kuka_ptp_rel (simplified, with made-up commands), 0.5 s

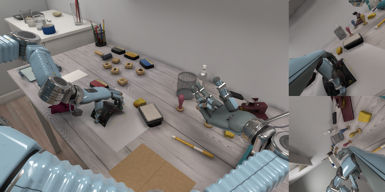R joints 30 57 14 58 135 -90 78, 566 -371 963, 7 72 69, 52 56 -64, 108, tips 16 23 126, 26 155 127, 7 155 127, -9 63 72, -20 61 63. L joints 83 37 -88 129 21 -94 105, 472 -42 767, 0 0 -100, -99 16 0, 98, tips 16 -31 128, 25 -145 127, 6 -146 127, -11 -145 123, -28 -149 107. Torso joints 265. Camera 99 -498 1268, 64 48 -60, 58 -81 -3

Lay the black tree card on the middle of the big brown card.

R: PTP_REL {A1 -0.05, A2 0.01, A3 0.03, A4 0.06, A5 0.02, A6 0.01, A7 0.01}
L: PTP_REL {A1 0.22, A2 0.07, A3 0.34, A4 0.15, A5 0.40, A6 -0.16, A7 -0.15}
L: GRIP(105.3)
L: SET_thumb({thumb_x -0.4, thumb_y 7.4, thumb_z -1.9})
